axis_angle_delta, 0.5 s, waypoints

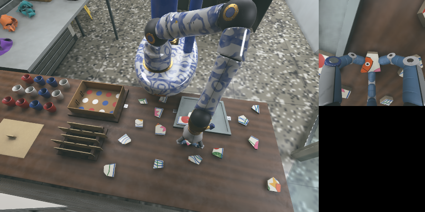R 406 211 4, 1 -1 -100, 100 -5 1, 34, tips 0 -25 132, 21 12 132, -21 12 132. Base. Camera 684 108 753, -52 -8 -85, -15 99 0

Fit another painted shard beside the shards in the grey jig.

position: -5.2 4.4 3.7; rotation: -0.01 0.03 1.00 11.4; gripper: 1.9; thumb: 0.0 0.9 -0.4; index: -1.2 -0.8 -0.7; middle: 1.2 -0.7 -0.7
base: 0.0 0.0 0.0
